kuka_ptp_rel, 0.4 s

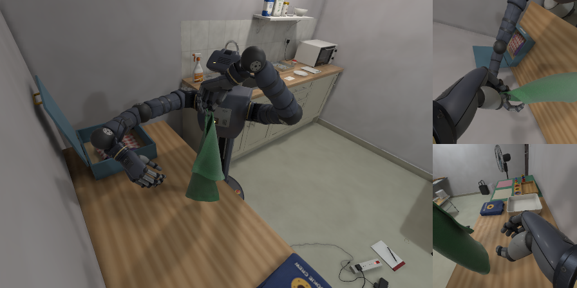R joints 96 20 -75 35 134 -83 -7, 657 -81 1131, -49 55 -67, 74 67 0, 31, tips 15 24 125, 21 70 125, 4 70 125, -13 71 122, -27 72 110. L joints 121 21 -66 63 123 -95 -69, 514 41 1337, 48 -17 -86, 49 87 10, 0, tips 16 -44 123, 22 -53 126, 3 -45 125, -13 -47 122, -28 -49 109. Torso joints 640. Base. Camera 1109 212 1690, -77 -17 -62, -28 96 9

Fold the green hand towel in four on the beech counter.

R: PTP_REL {A1 1.37, A2 0.06, A3 -3.54, A4 0.48, A5 3.23, A6 1.00, A7 -0.01}
R: GRIP(31.4)
L: PTP_REL {A1 0.52, A2 -0.45, A3 0.02, A4 -1.13, A5 0.12, A6 -0.52, A7 -0.27}
SET_torso({t1 -4.5})
